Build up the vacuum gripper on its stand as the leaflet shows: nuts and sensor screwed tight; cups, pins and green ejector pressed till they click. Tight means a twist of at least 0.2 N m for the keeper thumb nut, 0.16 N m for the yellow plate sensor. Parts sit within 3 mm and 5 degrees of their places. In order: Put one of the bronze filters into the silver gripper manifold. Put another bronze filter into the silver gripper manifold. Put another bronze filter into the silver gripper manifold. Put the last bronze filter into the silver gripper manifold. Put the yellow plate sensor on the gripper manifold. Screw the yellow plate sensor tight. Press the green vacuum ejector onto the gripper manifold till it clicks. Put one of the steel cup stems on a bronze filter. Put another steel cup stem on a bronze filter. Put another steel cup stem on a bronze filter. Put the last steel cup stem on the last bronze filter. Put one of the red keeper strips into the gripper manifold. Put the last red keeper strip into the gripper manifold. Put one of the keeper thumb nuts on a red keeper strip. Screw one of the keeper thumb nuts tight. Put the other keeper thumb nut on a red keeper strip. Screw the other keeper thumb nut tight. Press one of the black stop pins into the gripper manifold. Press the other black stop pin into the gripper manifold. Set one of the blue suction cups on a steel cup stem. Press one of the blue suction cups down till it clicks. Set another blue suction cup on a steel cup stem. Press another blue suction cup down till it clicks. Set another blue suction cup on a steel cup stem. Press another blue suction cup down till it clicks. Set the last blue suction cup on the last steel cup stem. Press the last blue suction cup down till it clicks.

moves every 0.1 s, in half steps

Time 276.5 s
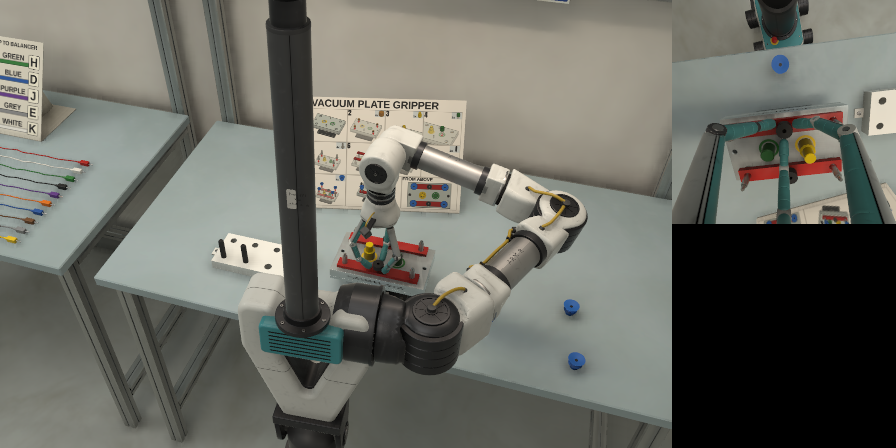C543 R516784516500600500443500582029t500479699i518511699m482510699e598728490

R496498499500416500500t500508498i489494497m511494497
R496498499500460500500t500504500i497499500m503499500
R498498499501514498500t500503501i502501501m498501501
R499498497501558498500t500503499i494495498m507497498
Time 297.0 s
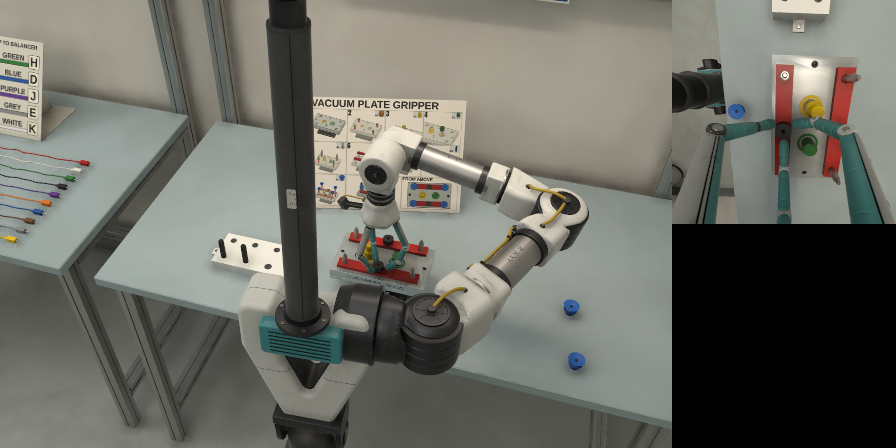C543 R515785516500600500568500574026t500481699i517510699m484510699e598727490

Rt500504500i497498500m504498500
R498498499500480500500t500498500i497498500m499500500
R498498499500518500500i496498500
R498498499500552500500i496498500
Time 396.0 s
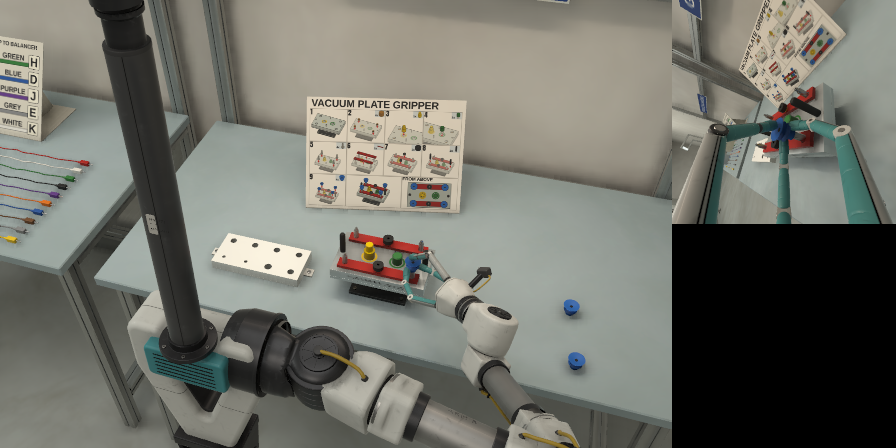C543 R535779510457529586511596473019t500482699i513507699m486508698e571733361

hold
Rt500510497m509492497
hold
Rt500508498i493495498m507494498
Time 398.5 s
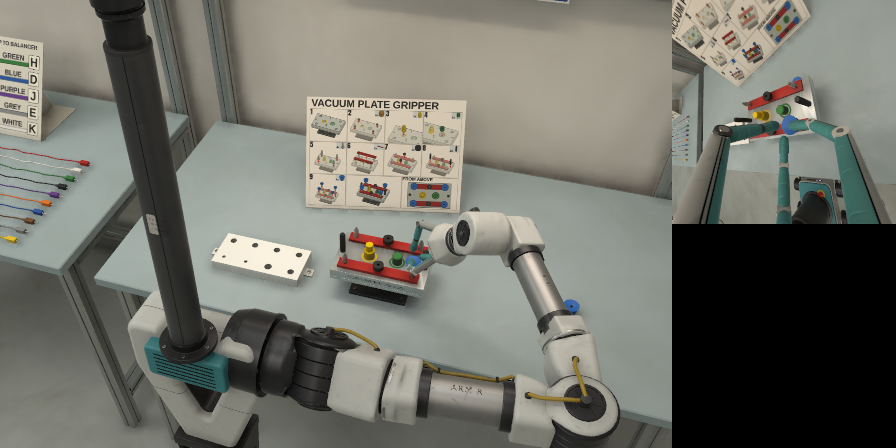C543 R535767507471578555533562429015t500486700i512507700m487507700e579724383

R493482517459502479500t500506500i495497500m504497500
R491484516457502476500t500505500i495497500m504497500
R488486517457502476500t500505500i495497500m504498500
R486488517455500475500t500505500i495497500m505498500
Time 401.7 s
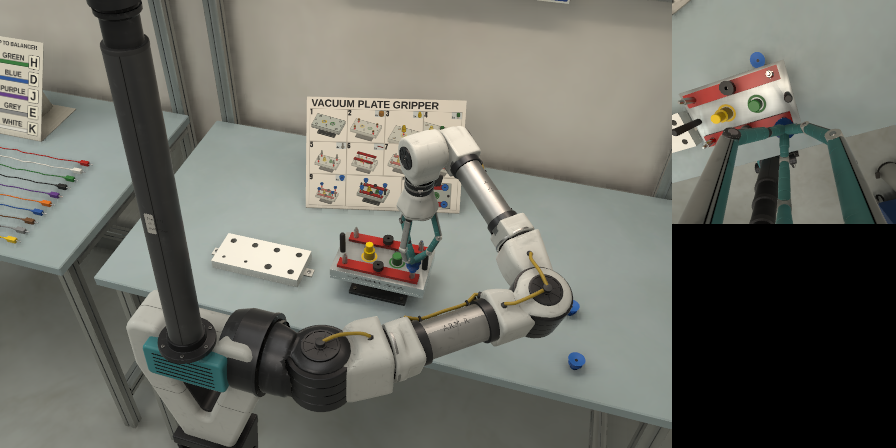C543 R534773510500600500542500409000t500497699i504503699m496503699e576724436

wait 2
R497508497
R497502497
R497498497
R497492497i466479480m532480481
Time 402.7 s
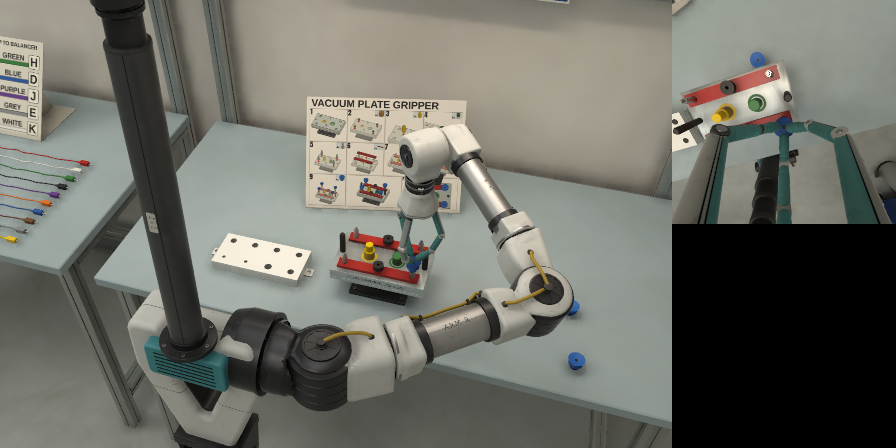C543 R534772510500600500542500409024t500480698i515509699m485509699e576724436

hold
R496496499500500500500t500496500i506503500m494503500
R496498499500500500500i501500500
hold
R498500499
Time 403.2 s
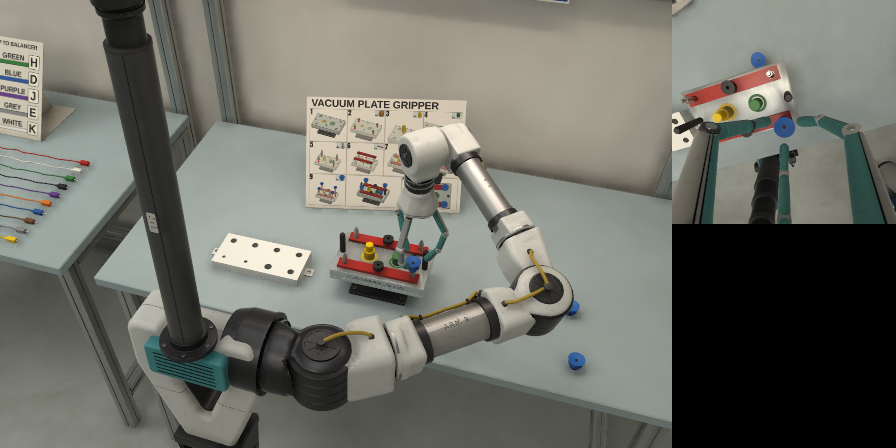C543 R534772510500600500543500410045t500471699i525515700m475515699e576724437

R498504499t500501501i499499500m501499500
R498512499500502500500
R497520497t500501500
R497522497
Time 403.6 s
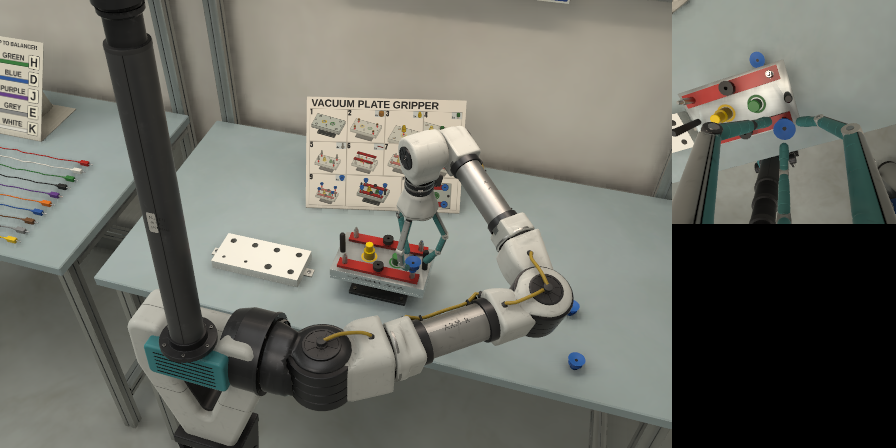C543 R534774510500600500542500409043t500472700i524514700m476514699e576724436

R497518497t500504500i497498500m502499500
R498510499500498500500t500505500i495497500m504497500
Rt500505500i495497500
Rt500504500m504498500
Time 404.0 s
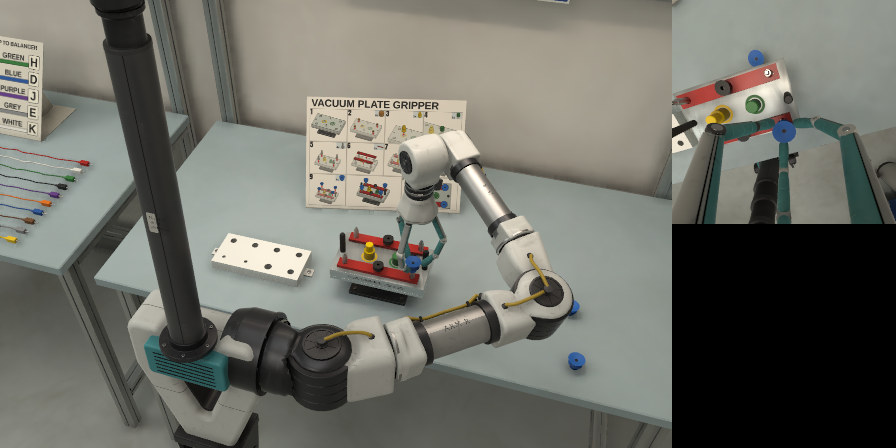C543 R534776510500600500543500410033t500477699i519511700m479512699e576725436

Rt500504499i495497498m505498499
R496498499t500510497i486492495m513493496
Rt500515495i481489493m518489493
Rt500513496i483490494m516490494
Rt500512496m516491494
Rt500511497m515491495
R496494499
R496494499500502500500m516491495
hold
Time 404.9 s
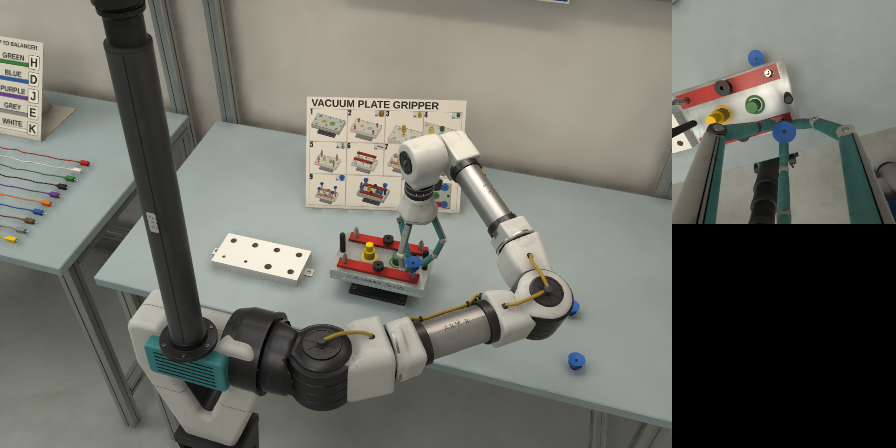C543 R534776510500600499543500410027t500481699i517510699m482510699e576725436

R496492499
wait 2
R496494499503498499500t500506498i492496497m508495497
Rt500500499i500500501m501500500
Rt500499500i501500500m499500500
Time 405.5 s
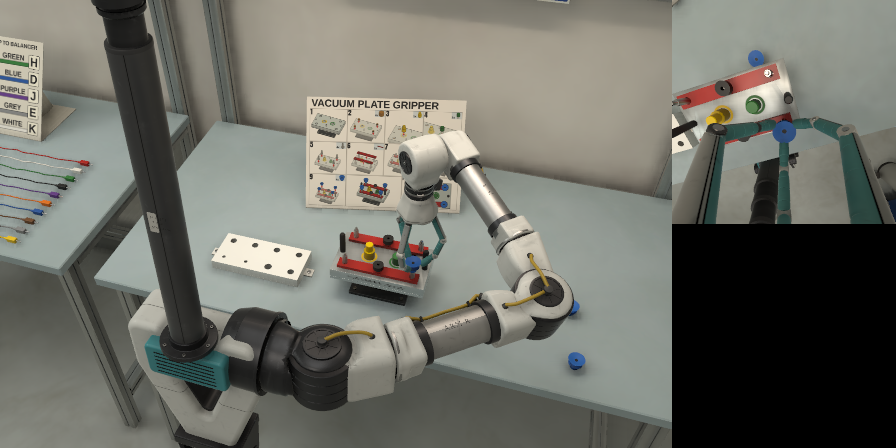C543 R534776510500600500543500410029t500480699i518511700m481511699e577725436

R499490497500500500500t500498500i501500500m499501500
R503472499t500498500i501500499m498501499
R513454498t500501500i499500499m500500499
R548450494500502500500t500495501i505503500m496502500
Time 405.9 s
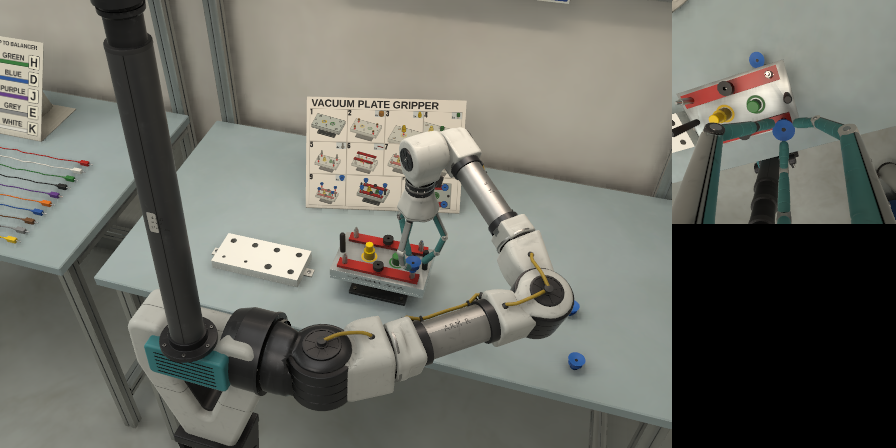C543 R535773510500600500543500410033t500478699i520511699m479512699e576724436

R587462492t500492500i507504500m494503500
R621484488t500492500
R638502487500502500500i503502500m497502500
R643516486
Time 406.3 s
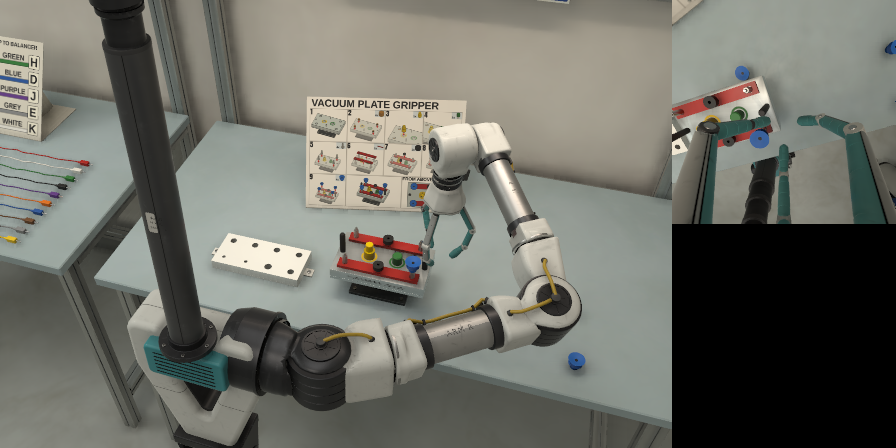C543 R550769509499600500542500409048t500470699i526515699m473515699e578723429

R643524486501502498500
R643530486501502498500
R642534488e507504464
R640536487501502498500e505502470
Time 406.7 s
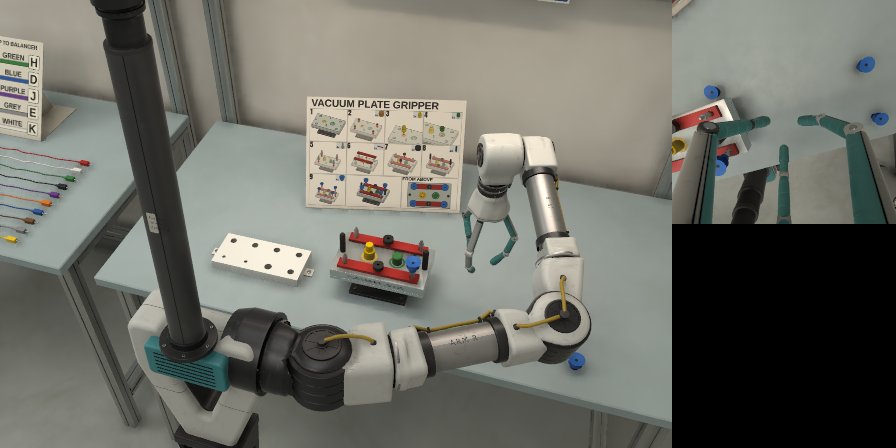C543 R573774508499600500541500409048t500469699i526515699m473516699e580724422

R640538487501504498500
R638542487
R638546487
R636550486
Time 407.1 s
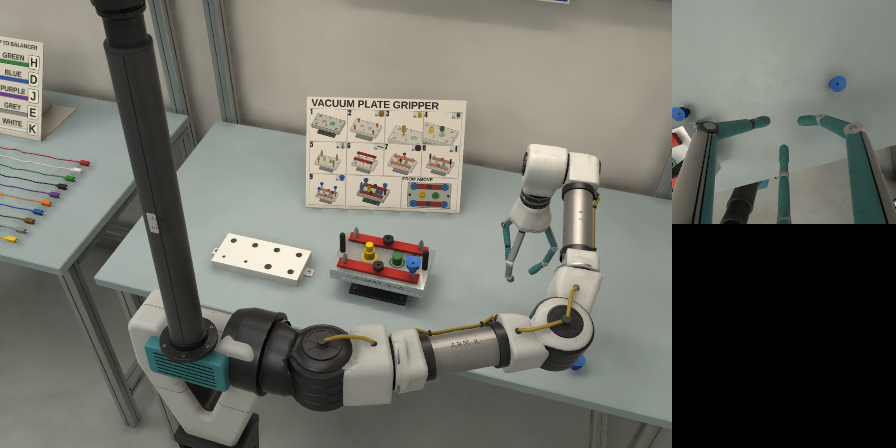C543 R595780506499600500540500408048t500469699i526515699m473516699e580725420

R634554488501502498500
R631558489
R623564488
R595566490
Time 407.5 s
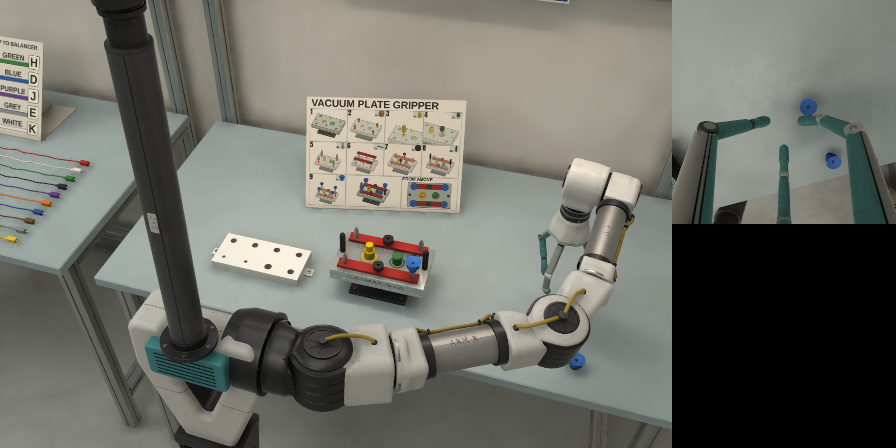C543 R616790505498600500539501408048t500469699i526515699m473516699e580727423

R564562491499502496500
R533544494
R516524497
R505510497501500498500
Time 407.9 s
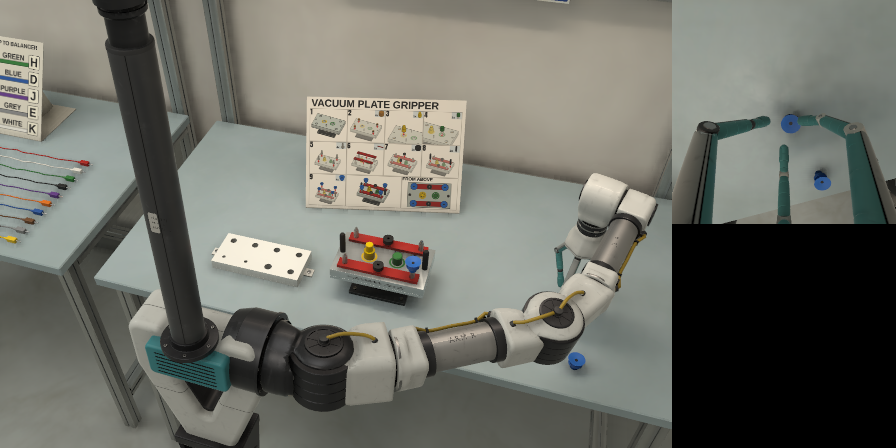C543 R625798504500600499538500408048t500469699i526515699m473516699e579729426

R498502499
hold
hold
hold
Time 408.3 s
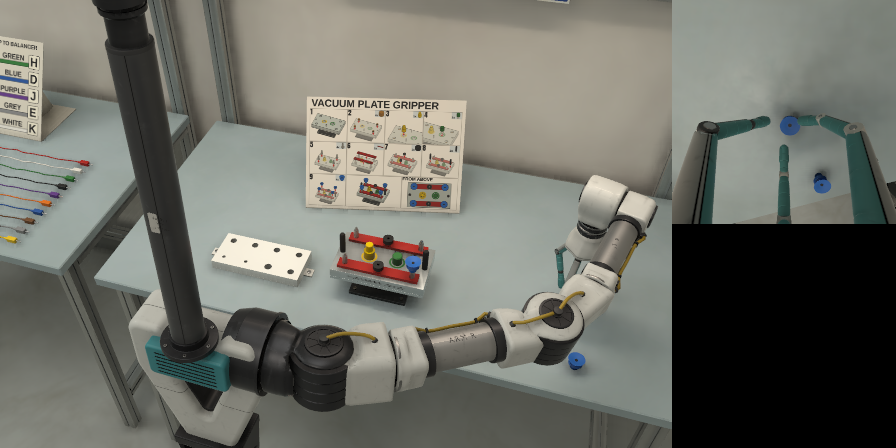C543 R625799504500600500538500408048t500469699i526515699m473516699e579730426

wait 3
R496494499
hold
hold
R503500490
R509506484
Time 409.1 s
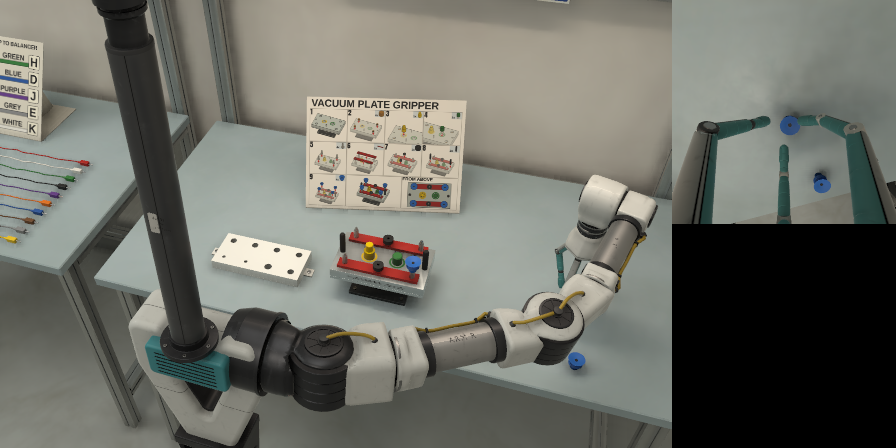C543 R625799504500600500538500408048t500469699i526515699m473516699e579729426

R510516482
R506526487
R500532492
R497534495t500501500i498499500m502499500
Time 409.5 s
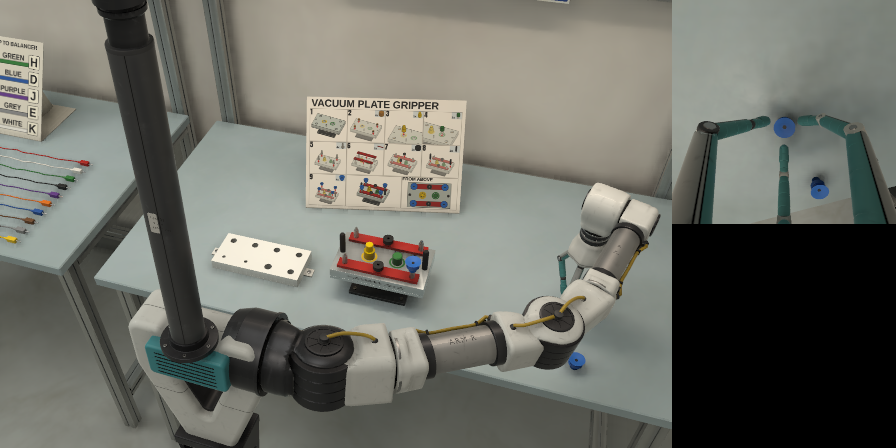C543 R627803502500600500538500408048t500469699i526515699m473516699e579731425

R497524497t500507500i496498500m506496500
R496512499500498500500t500509500i496498500m508495500
R496504499t500504500i496498500m503498500
R496500499500500500500t500503500i496498500m503498500
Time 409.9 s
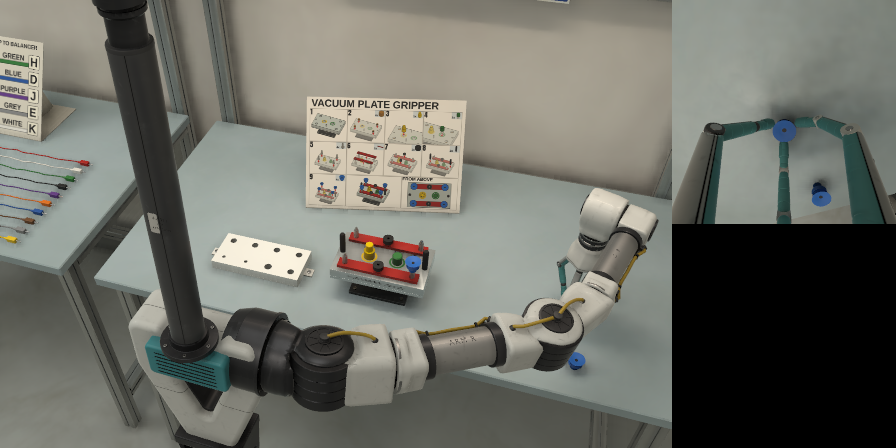C543 R627806502500600500539500408035t500477699i522513699m480511699e579732425

Ri496498500
Rt500508498i490494497m511494497
Rt500518494i477487491m524487491
Rt500525491i470482486m531482486
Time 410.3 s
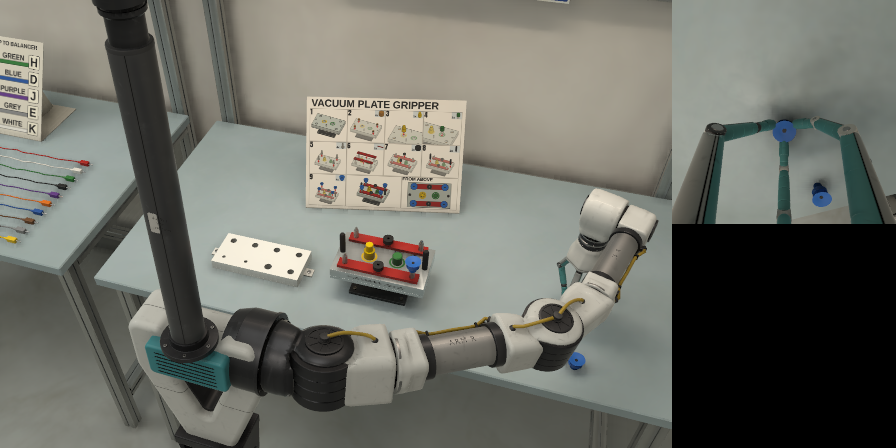C543 R627806502500600500538500408027t500481698i518510698m483510698e579732425

Rt500522492i473484488m528484488
Rt500519494i475485490m525485489
R496492499t500516495i477487491m523486491
R491474501i478487491m521487491
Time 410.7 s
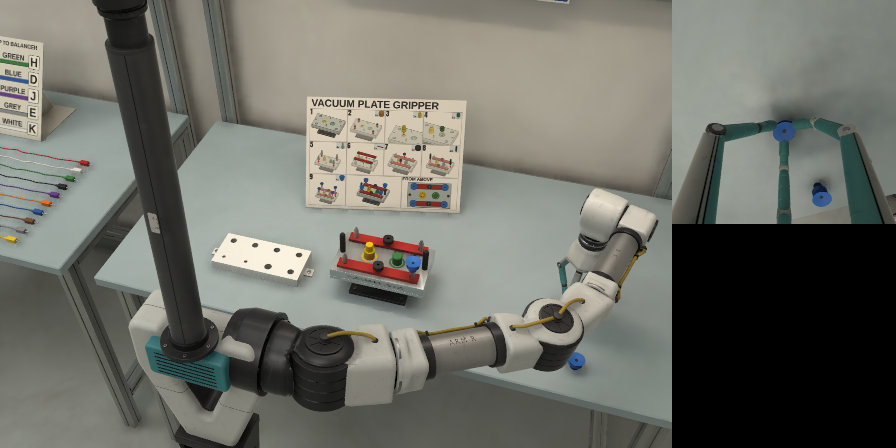C543 R627806502500600500538500408025t500482697i517510698m484509698e579732425

R480450504t500515496
R452430514t500514496i479488492m520488492
R421418524
R395418534i480488493m519489493
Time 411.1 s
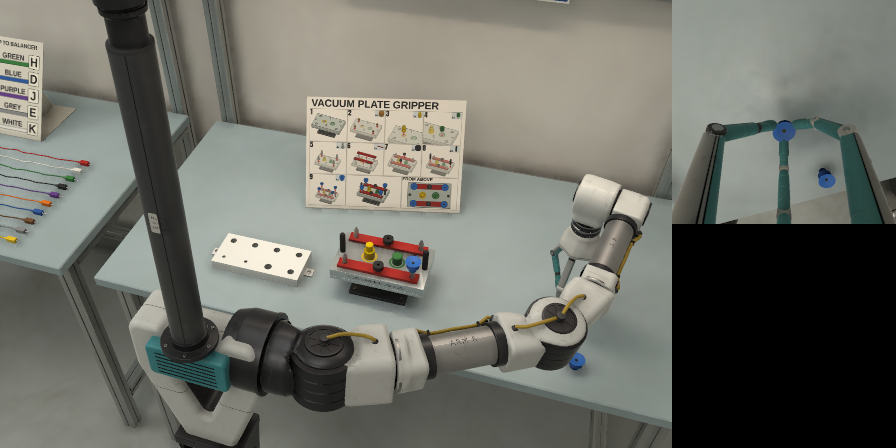C543 R620796504500600500538500408025t500481698i517510698m484509698e580729424

R381422538t500513496i481489493
R374428540m518489493
R372432541i482489493m518490493e496484520
R369436543e494482525
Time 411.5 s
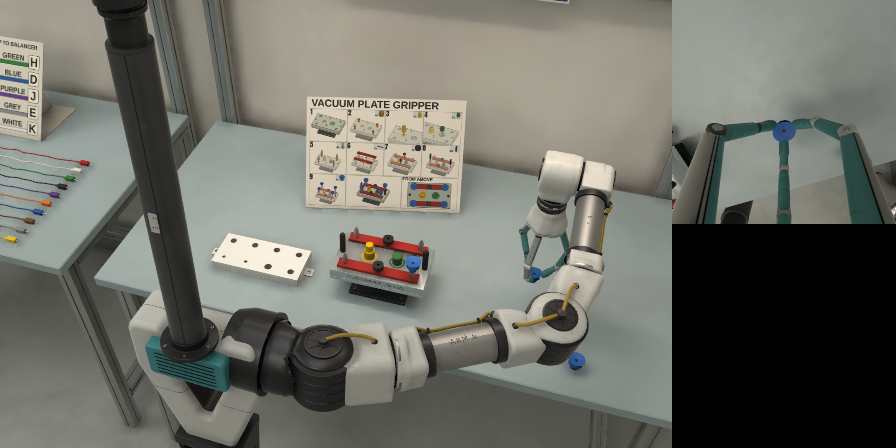C543 R601785511500600500538500408025t500481698i518510698m484509698e580727424

R367440544
R365444543
R365448543
R365450543
